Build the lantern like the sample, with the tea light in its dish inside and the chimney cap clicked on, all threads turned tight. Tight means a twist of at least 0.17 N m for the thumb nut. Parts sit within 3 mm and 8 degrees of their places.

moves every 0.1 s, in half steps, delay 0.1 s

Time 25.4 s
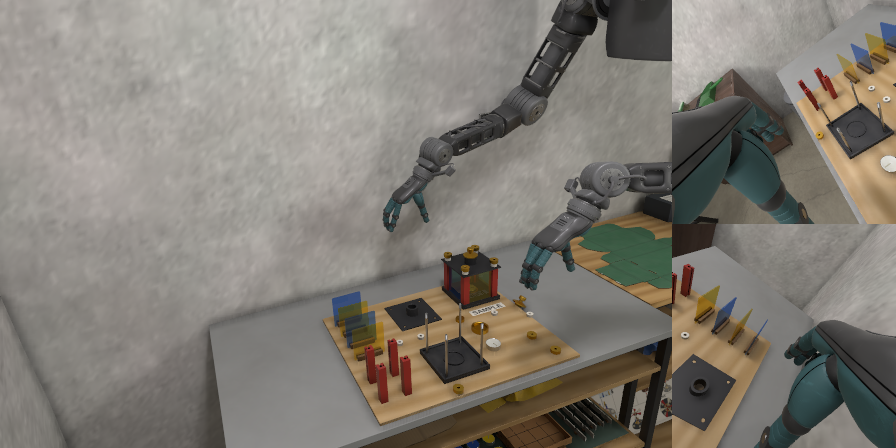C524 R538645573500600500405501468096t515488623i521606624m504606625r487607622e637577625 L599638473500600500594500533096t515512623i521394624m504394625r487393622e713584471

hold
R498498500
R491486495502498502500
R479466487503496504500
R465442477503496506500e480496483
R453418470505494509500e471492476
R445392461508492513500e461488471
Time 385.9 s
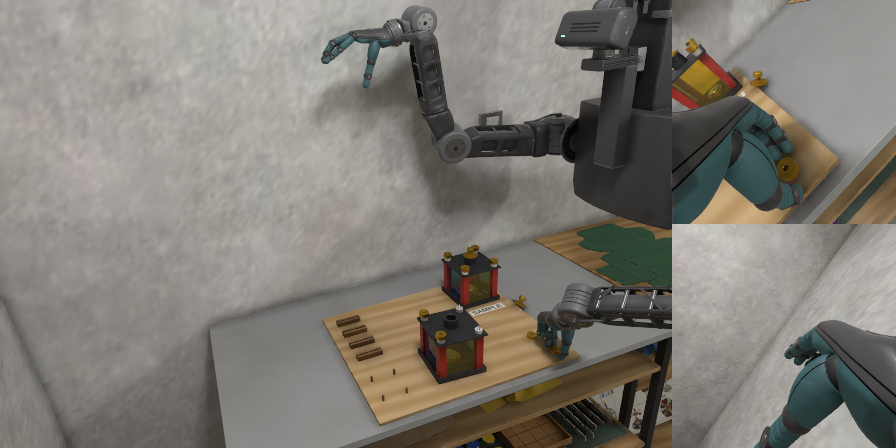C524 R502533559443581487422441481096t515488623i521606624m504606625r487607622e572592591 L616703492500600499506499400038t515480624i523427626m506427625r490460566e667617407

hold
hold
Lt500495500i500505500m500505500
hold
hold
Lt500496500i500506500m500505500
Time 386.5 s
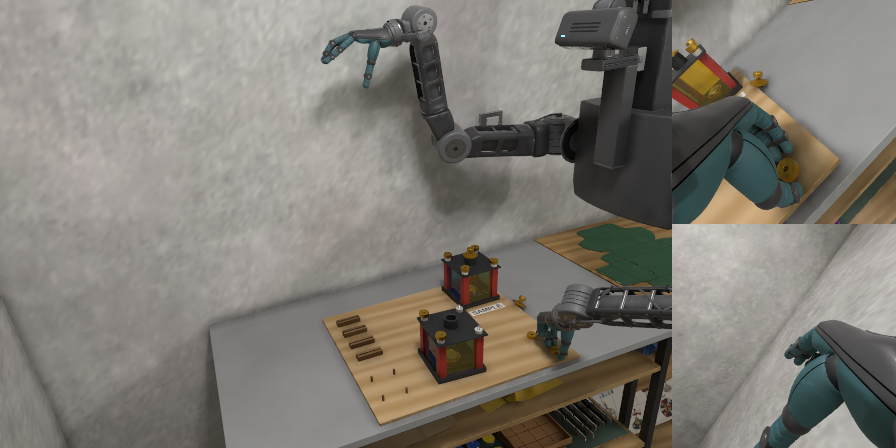C524 R502533559443581487422441481096t515488623i521606624m504606625r487607622e573592591 L616703492500600500506500400032t515476624i524429626m506430625r490460566e667616407

Li500506500m500505500
Lt500497500i500506500m500505500
Lt500497500i499507499m500505500
Lt500496500i499507499m500505500
Lt500499500i500507499m501500500
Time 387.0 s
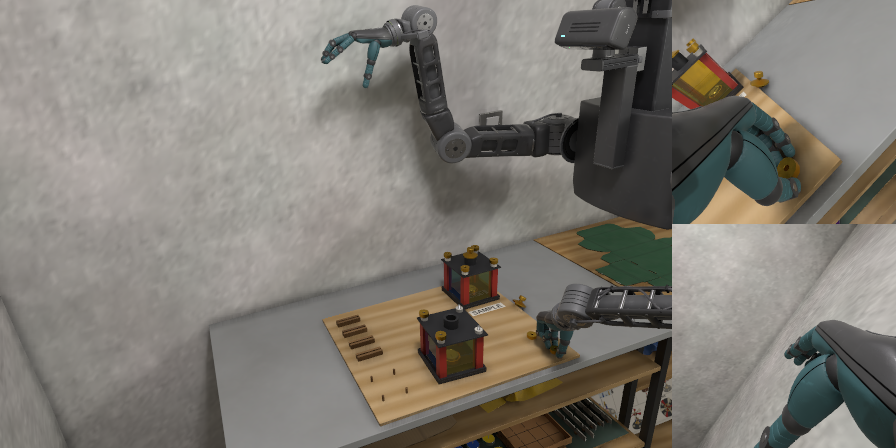C524 R502533559443581487422441481096t515488623i521606624m504606625r487607622e573592591 L616703492500600500506500400022t515472624i524434626m506437625r490460566e667616407

Li500501500m500501500
Lt500494498i499503499m500504498r500500499
Lt501487496i499505498m499507497r500500497
Lt501482495i499507498m500509497
Li499508498m500508497r500500497
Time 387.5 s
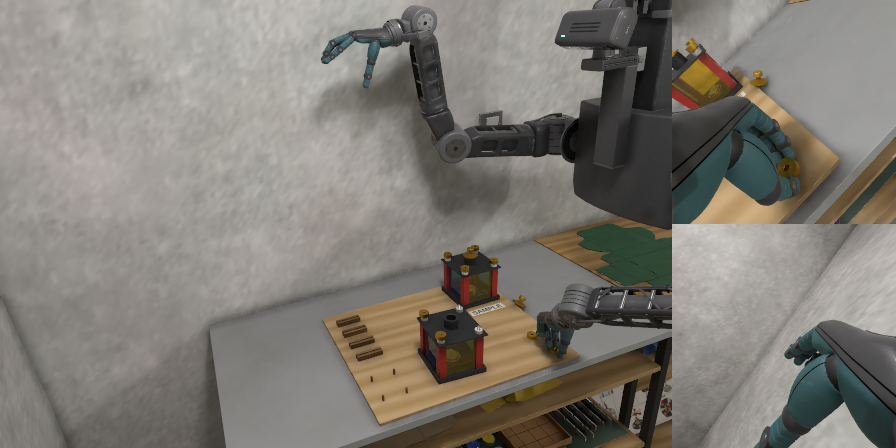C524 R502533559443581487422441481096t515488623i521606624m504606625r487607622e573592591 L616703492500600500506500400018t515471624i524438625m506438625r490460565e667616407

Lm500508497r500500497
Li498508497
Lr500500497
L502502498
L500492498r500499497
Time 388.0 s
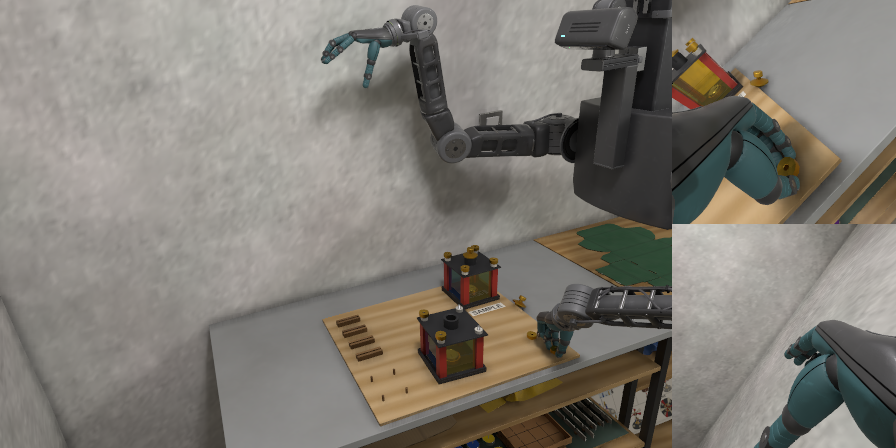C524 R502533559443581487422441481096t515488623i521606624m504606625r487607622e573592591 L616703492500600500506500400017t515470624i524438625m506439625r490460560e667616407

L500480498500498500500
L492464497500494500500
L486456496500488500500t502484495i499508498r500499498
L476454497500480500500
L470456496500474500500
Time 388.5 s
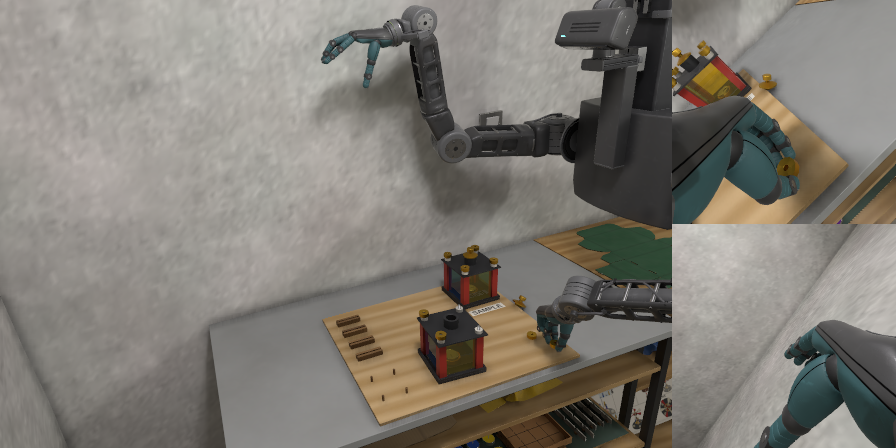C524 R502533559443581487422441481096t515488623i521606624m504606625r487607622e573592591 L614697491500600500510500401017t515470624i524438625m506439625r490459557e668614406

L465462493500468500500
L461468493500464500500
L458472495500462500500
L458472495500462500500e496488499
L459472493500462500500e494484499
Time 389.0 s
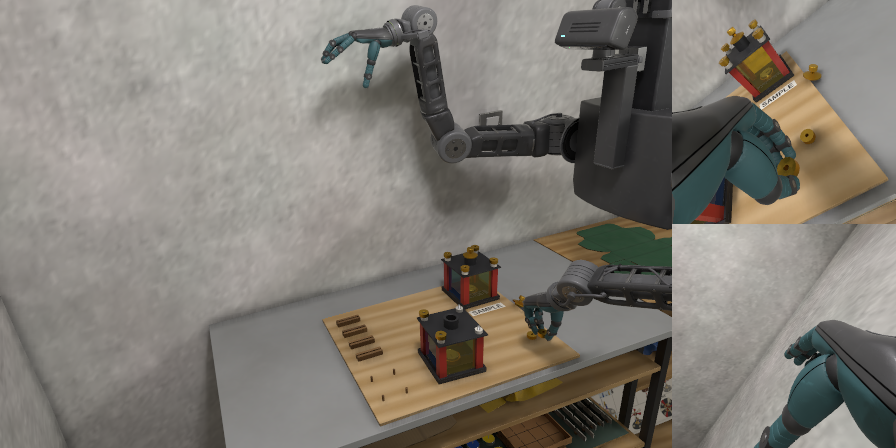C524 R502533559443581487422441481096t515488623i521606624m504606625r487607622e573592591 L605688490500600499539499408017t515470624i524438625m506439625r490458556e670610405

L457472492500464502500
L459474493500464500500
L458472495500462500500
L458472495500462500500
L459472493500462500500
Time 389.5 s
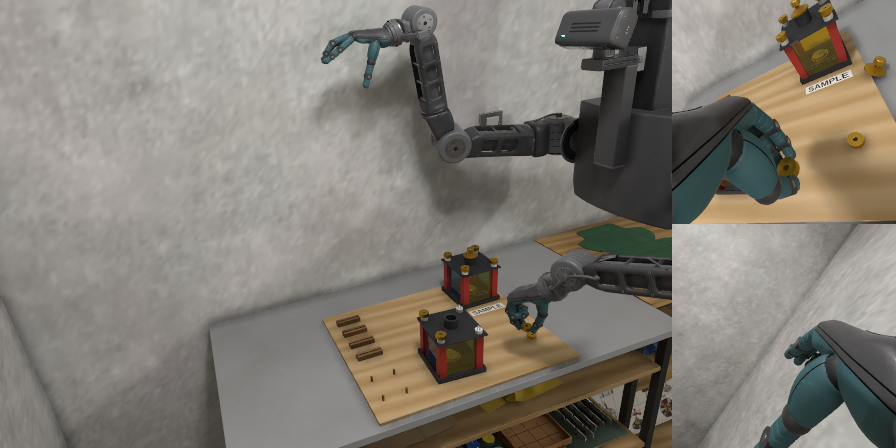C524 R502533559443581487422441481096t515488623i521606624m504606625r487607622e573592591 L594680488500600499567499426017t515470624i524438625m506439625r490458556e667608405

L459472493500462500500
L459472493500462502500
L458474495500462502500
L457472492500462500500
L457472492500464500500e470492512
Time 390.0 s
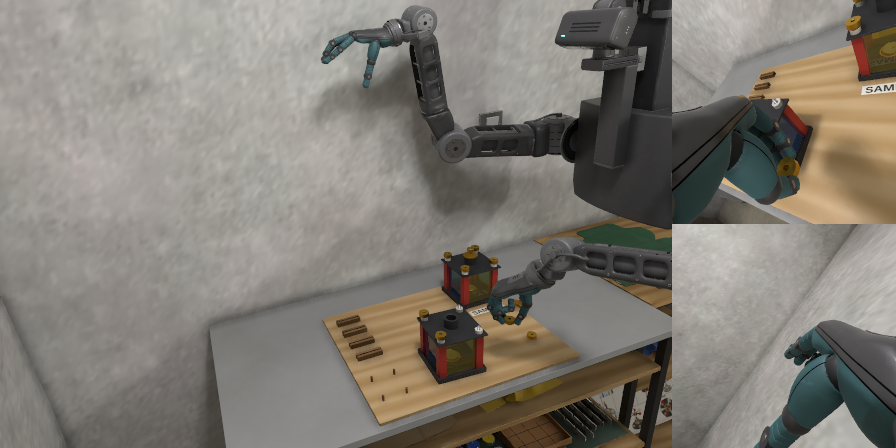C524 R502533559443581487422441481096t515488623i521606624m504606625r487607622e573592591 L583673486500600499588500453017t515470624i524438625m506439625r490458556e663608407

L457472492500464500500
L458474495500462500500
L460474495500462500500
L462478495500466500500
L465488493500468500500
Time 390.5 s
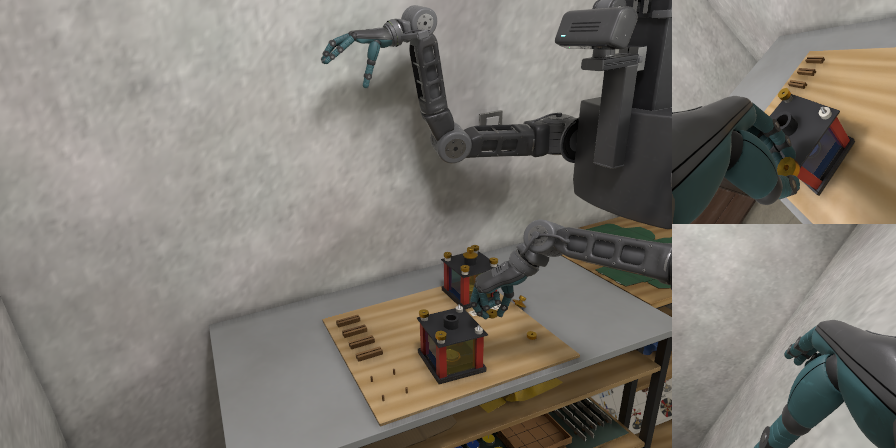C524 R502533559443581487422441481096t515488623i521606624m504606625r487607622e572592591 L572666484501600500599499485017t515470624i524438625m506439625r490458556e655607411

L471500494500474502500
L480512497500482502500
L490518499500490500500
L496518499
L498512500
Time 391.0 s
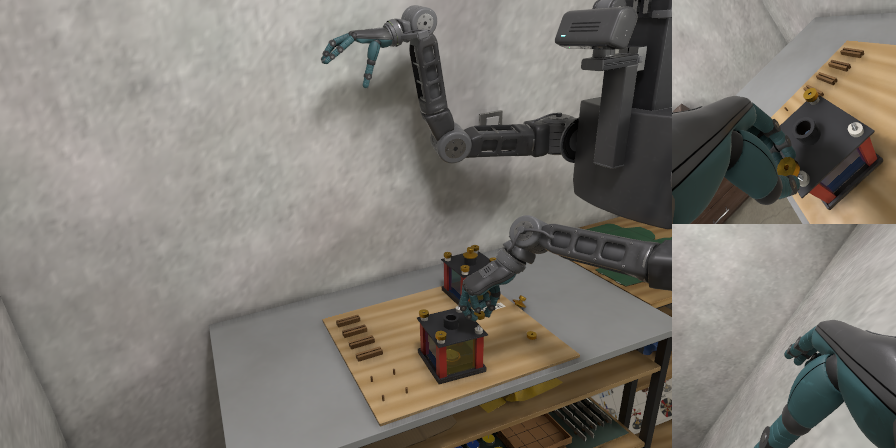C524 R502533559443581487422441481096t515488623i521606624m504606625r487607622e572592591 L566667483500600500600500506017t515470624i524438625m506439625r490458556e649609414

hold
hold
Lt503484495m499509496r500499500
hold
hold
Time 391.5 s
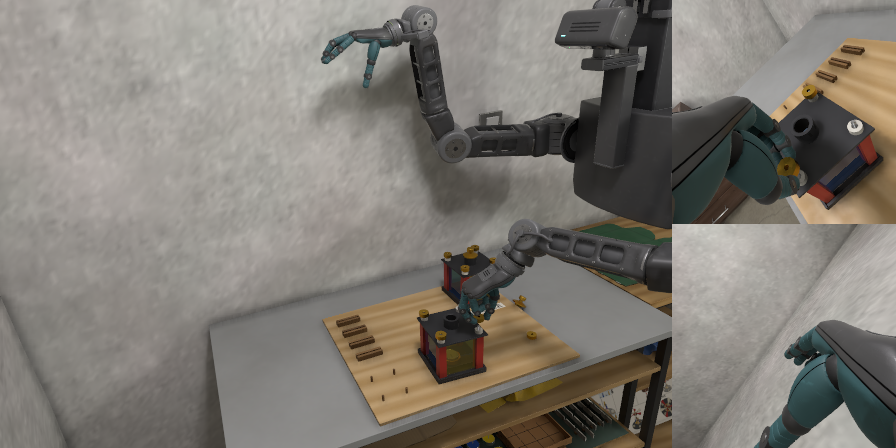C524 R502533559443581487422441481096t515488623i521606624m504606625r487607622e572592591 L565668483500600500600500506017t516470624i524438625m506439625r490458556e649610415

L500500498
L498500498498500500500
L498504498
L498510498e498494500
L500516498t500484495m500507497
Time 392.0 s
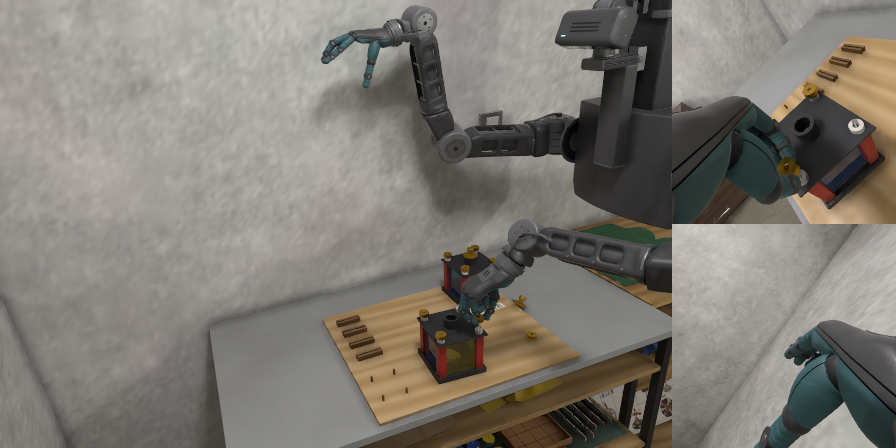C524 R502533559443581487422441481096t515488623i521606624m504606625r487607622e573592591 L565668482500600499600500506017t517470624i524438625m505439625r490457556e649610415

L500516498
L500516500
L500512502
L500508500
L500504500
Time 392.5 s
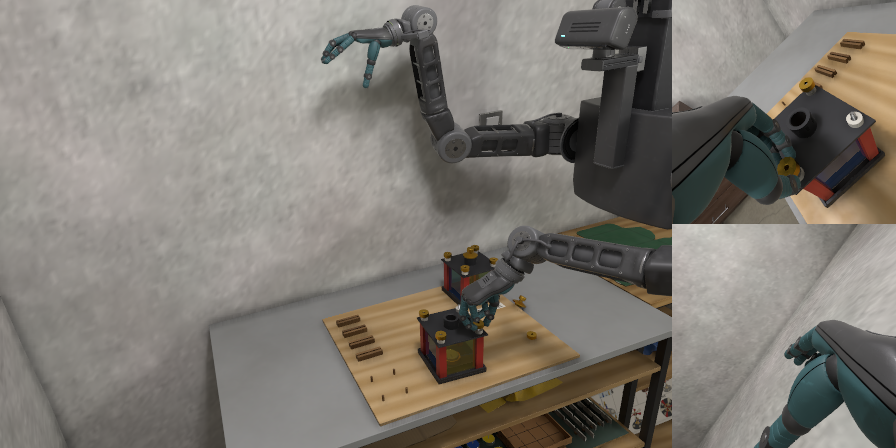C524 R502533559443581487422441481096t515488623i521606624m504606625r487607622e573592591 L565672482500600499600500506017t516470624i524438625m506439625r490457556e649610415

hold
hold
L500502500500542500500
L502504502500584500500e521460480
L502502500500588500500e508428485
L502502500500574500500e497434496
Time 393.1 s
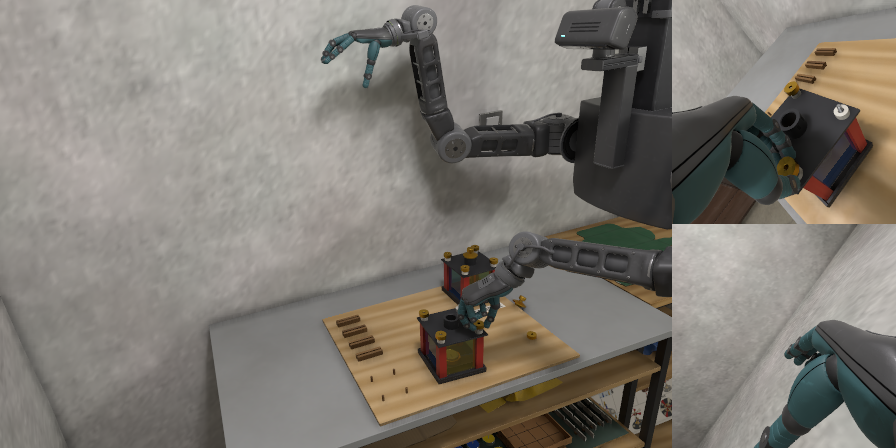C524 R502533559443581487422441481096t515488623i521606624m504606625r487607622e572592591 L565673482500600499597499478016t516470624i524438625m505439625r490457556e651607413

L502502500500564500500e492456503
L500502498500562500500
L500504498500562500500
L500502500502564500500
L500502500500568500500
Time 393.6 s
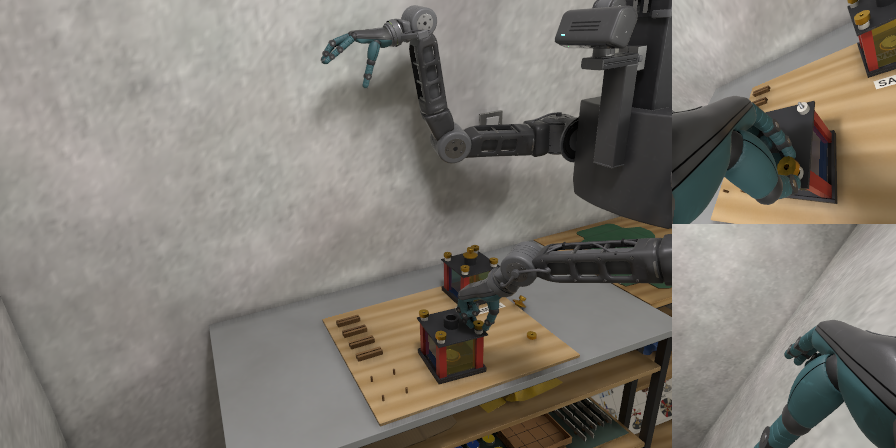C524 R502533559443581487422441481096t515488623i521606624m504606625r487607622e572592591 L565673482499600499567500426016t516470624i524438625m505439625r490457556e649598413

L500502500500578500500
L500502500500588498500t499485496i498509497e457532537
L498502500500598498500
L498502500498606500500e427516569
L498502500498608500500
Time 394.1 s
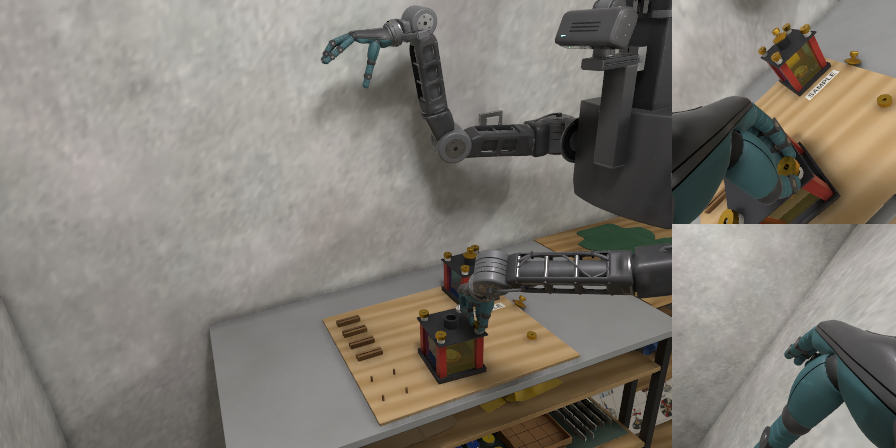C524 R502533559443581487421441481096t515488623i521606624m504606625r487607622e572592591 L565673482500600500501500400017t516470624i524438625m505439625r490457556e640607421

L498502500498608500500
L498502500498608500500e434496590
L498502500498608500500
L498502500498608500500
L498502500498608500500e466486572
